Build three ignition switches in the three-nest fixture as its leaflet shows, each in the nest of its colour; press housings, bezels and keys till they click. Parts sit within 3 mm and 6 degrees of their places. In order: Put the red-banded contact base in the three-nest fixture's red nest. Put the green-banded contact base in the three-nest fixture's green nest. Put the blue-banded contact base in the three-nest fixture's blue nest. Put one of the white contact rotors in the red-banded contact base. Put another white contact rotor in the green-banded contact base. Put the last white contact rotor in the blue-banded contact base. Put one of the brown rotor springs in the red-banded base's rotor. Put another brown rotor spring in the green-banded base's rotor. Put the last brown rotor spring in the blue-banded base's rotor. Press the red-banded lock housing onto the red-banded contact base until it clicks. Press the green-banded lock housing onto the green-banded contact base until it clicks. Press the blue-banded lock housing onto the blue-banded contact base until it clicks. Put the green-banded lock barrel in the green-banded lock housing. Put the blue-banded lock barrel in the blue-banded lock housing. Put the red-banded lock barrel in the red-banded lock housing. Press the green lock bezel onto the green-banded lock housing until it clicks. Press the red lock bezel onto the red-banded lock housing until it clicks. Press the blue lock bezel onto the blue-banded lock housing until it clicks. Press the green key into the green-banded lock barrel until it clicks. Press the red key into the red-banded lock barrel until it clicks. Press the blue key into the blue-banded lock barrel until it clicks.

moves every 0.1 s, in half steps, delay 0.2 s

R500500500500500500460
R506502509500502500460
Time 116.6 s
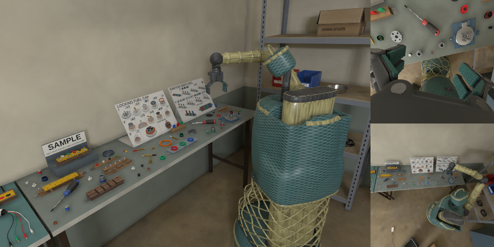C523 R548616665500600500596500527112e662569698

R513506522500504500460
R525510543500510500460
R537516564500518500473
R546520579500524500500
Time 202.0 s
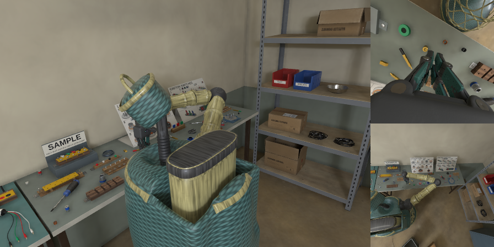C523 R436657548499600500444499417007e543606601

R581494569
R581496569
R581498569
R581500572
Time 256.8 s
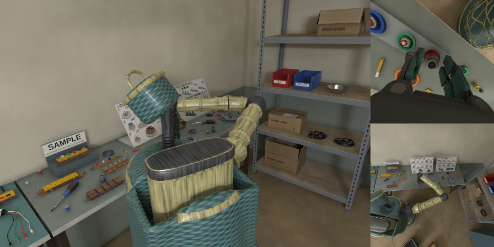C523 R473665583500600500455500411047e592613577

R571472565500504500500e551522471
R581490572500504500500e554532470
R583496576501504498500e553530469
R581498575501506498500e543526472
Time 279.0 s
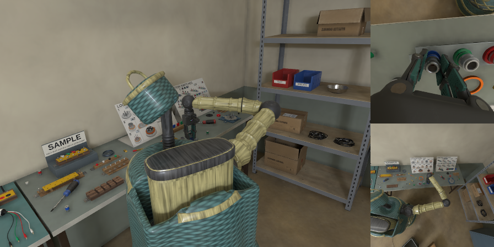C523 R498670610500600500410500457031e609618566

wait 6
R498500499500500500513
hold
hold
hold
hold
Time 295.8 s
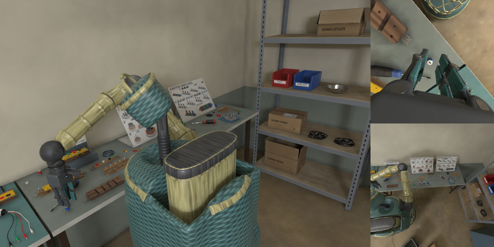C523 R363664458500600500475500403028e430570551

R500510503
R499520504
R499526504
R499526502
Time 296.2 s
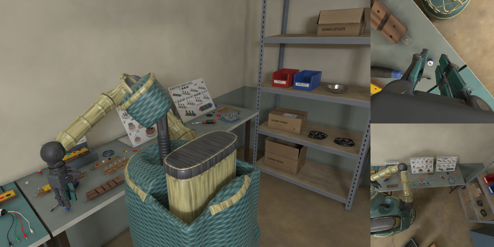C523 R363666459500600500475500403028e429571551

R500522500
R501516498
R501508498
hold
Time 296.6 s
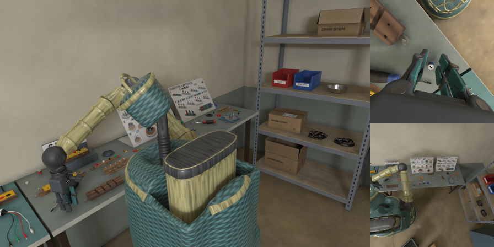C523 R363671459500600500475500403028e428572551

hold
R500500500500500500483
hold
hold
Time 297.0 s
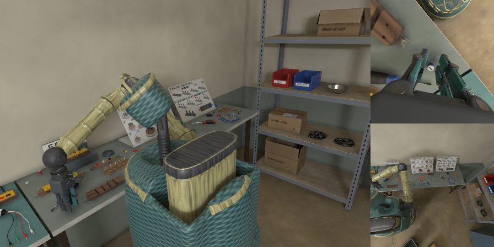C523 R363672459500600500475500403024e427573551

R500500500500500500495
hold
R500500500500500500495
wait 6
R502484501
R505464504
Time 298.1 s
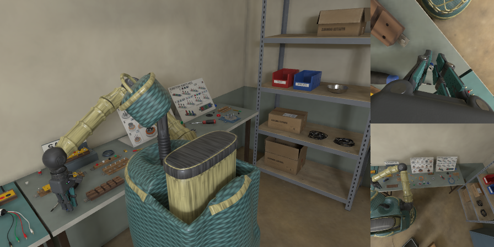C523 R363672459500600500475500403015e427573551

R515442516
R529432531
R546436549e567484547
R558448563
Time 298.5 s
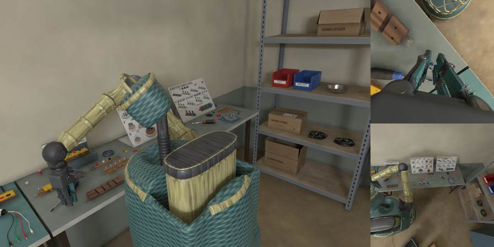C523 R366662461500600500475500403015e435568555

R567460571500498497500
R570468574
R570478577501498498500
R572484578
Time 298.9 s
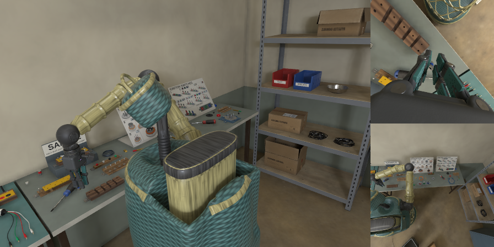C523 R377652474499600500476499403015e449567565

R574488579e601518559
R574490579e602524557
R574492579501498498500e604526551
R574494579
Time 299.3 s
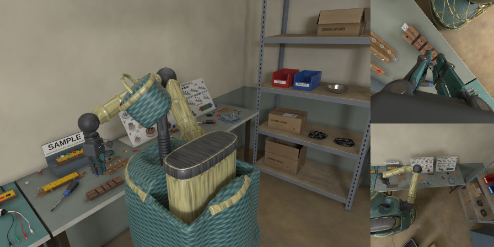C523 R395648493499600500477499403015e477570582

R572498578501498498500
R572500578
R573500576501498498500e611546535
R575500577e615552530
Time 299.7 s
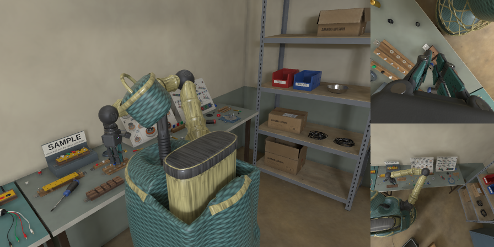C523 R411647510499600500478499402015e502577592

R574500579501498498500e616554521
R572500578e615556515
R571500579501498498500
R572500578
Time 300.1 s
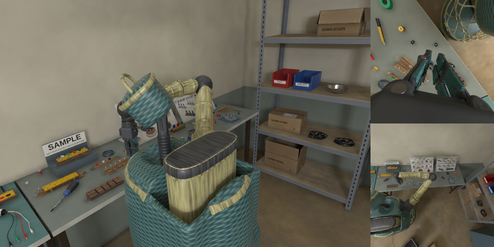C523 R427647528499600500479499402015e529590597

R574500579501498498500
R574500579
R574500579502498497500e599570486
R574500579e592574483
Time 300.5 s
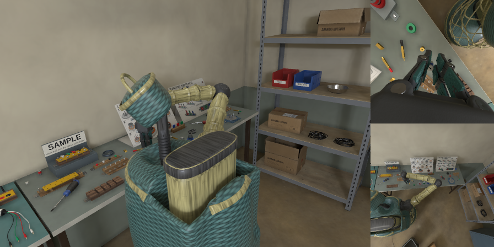C523 R441647543499600499480499402015e548600597

R572500578501498498500
R571500579
R572500581
R572500578502498497500
